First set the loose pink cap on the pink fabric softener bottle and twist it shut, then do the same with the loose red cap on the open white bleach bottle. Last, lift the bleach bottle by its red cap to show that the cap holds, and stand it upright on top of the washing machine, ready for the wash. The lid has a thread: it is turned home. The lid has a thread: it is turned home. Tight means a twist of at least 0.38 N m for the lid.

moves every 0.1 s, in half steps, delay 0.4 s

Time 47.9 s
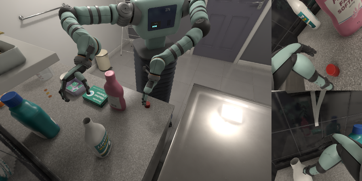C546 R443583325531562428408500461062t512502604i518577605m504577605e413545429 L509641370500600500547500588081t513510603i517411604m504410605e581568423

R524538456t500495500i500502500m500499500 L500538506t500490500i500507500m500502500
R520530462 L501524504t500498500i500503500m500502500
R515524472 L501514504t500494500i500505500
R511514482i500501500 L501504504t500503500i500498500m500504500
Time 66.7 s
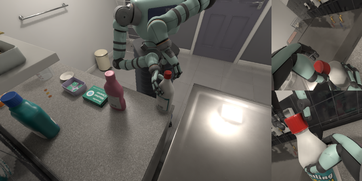C546 R532619366568538437432500427060t511505605i517577607m502578605e461631448 L533595365500600500428500569053t513494604i518429605m504428605e576535425

hold
hold
L501496504
L501496504
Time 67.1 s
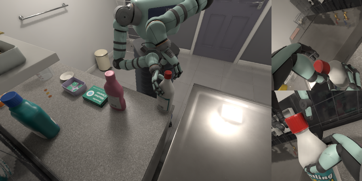C546 R533619366568538437432500426060t512505605i517577607m502578605e461631448 L533595365501600501425500567053t513494604i518429605m504428605e574535425

hold
hold
L497496506
L493496507
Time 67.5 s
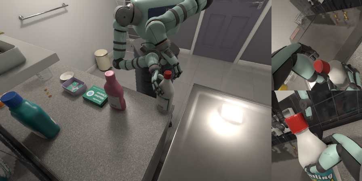C546 R532619366568538437432500426060t512505605i517577607m502578605e461631448 L533595365501600501425500567053t513494604i518429605m504428605e574535425

hold
hold
Rt505533494i499486501
hold
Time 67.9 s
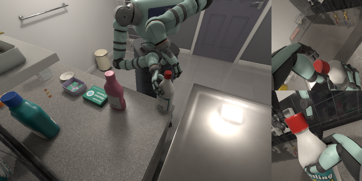C546 R533619366568538437432500426060t512505605i517577607m502578605e461631448 L533595366501600501425500567053t513494604i518429605m504428605e574535425

hold
hold
Lt500495500i500506500m500505500
hold
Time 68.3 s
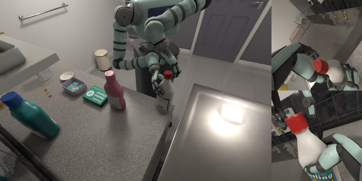C546 R532619366568538437432500426060t512505605i517577607m502578605e461631448 L532595366501600501426500567053t513494604i518429605m504428605e573535426

Lt500495500i500506500m500505500
Lt500496500i500505500m500505500
Lt500496500i500505500m500505500
Lt500496500i500505500m500505500
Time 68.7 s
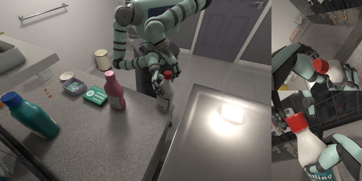C546 R533619366568538437432500426060t513505605i516577607m502578605e461631448 L532595366501600501426500567051t513493605i518430605m504429605e573535426

Rt502533494m502483498 Lt500496500i500504500m500505500
Lt500496500i500504500m500505500
Lt500496500i500504500m500505500
Lt500495499i500503499m500501499
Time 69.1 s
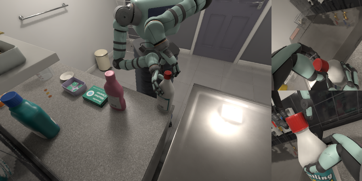C546 R532619366568538437432500426060t513505605i516577607m502578605e461631448 L532595366501600501426500567038t513487605i518437605m504436605e573535426

Lt501482496i499510497m500505498
Lt503471491i499516495m500508497
L501498504499510501500t503469489i499519494m500511497
L501498504499528501500t503469488i499521493m500512496
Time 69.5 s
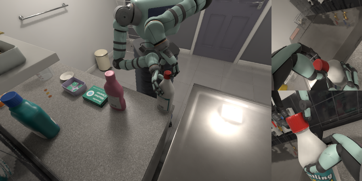C546 R532619366568538437432500426060t513505605i516577607m502578605e461631448 L532595366501600501426500567031t513485605i518441605m504441606e573535426

L501496504500552500500m501513496
L501498504500576500500
L501498504501588501500t502470489
L503496506501594501500t501472490i500519493m501511496
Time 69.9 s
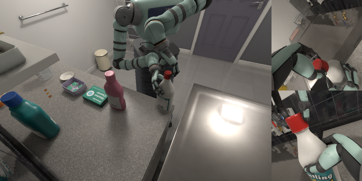C546 R532619366568538437432500426060t512505605i517577607m502578605e461631448 L532595366500600500427500569028t513481604i518442605m503441605e574535425

L501498504500594500500t502469489i500521493m501512496e585534497
L500498506499594501500
L500498506501594501500
L501498504501594501500
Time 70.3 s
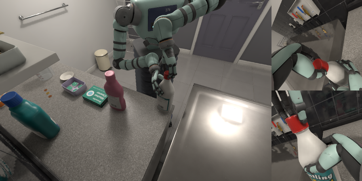C546 R532619366568538437432500426060t512505605i516577607m502578605e461631448 L531595366501600500472500596027t513481604i517442605m503441605e590536423

L501498504500586503500
L501498504500572503500
L501496504500558500500
L500496503500544500500t501472490i500518494m500511496
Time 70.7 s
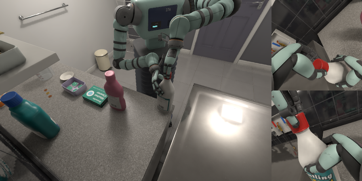C546 R533619366568538437432500427060t512505605i516577607m502578605e461631448 L531596367501600500542500591027t513482604i517442605m504441605e606545423

L500496503500536500500t499476492i500515495m500509497
L500498506499534501500t498473491i499517494
L500498506499534501500t498470489i499519493m501510496
L501496504500534500500t498469488i499521492m501511496
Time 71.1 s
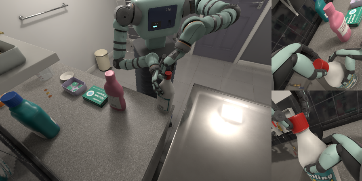C546 R533619366568538437432500427060t513505605i516577607m502578605e461631448 L532596367500600500583500555027t514482604i517442605m504442605e609555423

L501496504500532500500
Rt501533494i501486501 L501498504500532500500t496469488
L501496504500530500500
L500496506499524501500
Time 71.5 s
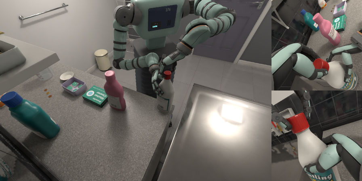C546 R532619366568538437432500427060t513505605i516577607m502578605e461631448 L531596367500600500595500531027t516482604i517442605m503442605e606559423

L500496506499514501500
Lt492469488m501509496
L503496506500504500500
hold
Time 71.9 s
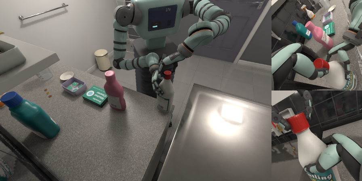C546 R532619366567538437432500427060t513505605i517577607m502578605e461631448 L532596367500600500600500509027t518482604i517442605m503443605e601560422

Lt490469488
L501496504500506500500
L501496504499514501500
L501496504499518501500
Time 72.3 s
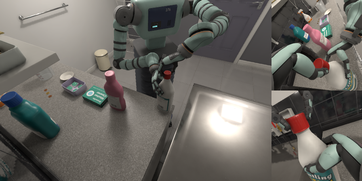C546 R532619366567538437431500427060t513505605i517577607m502578605e461631449 L531596367500600500600500503026t519482604i516442605m503443605e599560422

L501496504500520500500t490469488
L501496504500516500500
Lt489469487
hold
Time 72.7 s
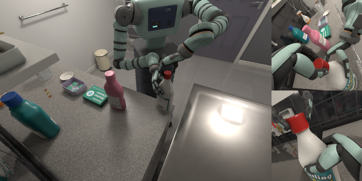C546 R532619366567538437431500427060t513505605i517577607m502578605e461631449 L532596367500600500600500499027t517482604i516442605m503443605e598560422

Lt488469487
hold
Lt487469487
L501498507500506500500
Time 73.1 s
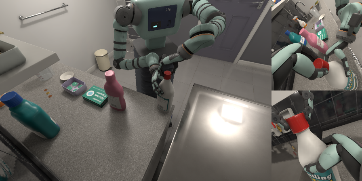C546 R532619366567538436431500427060t513506605i517577607m502578605e462631449 L531596367500600500600500490027t517481604i516442605m503443605e595560421

Rt499532494 L500498506500508500500
L501496504499510501500
L501496504499512501500
L503496506500512500500
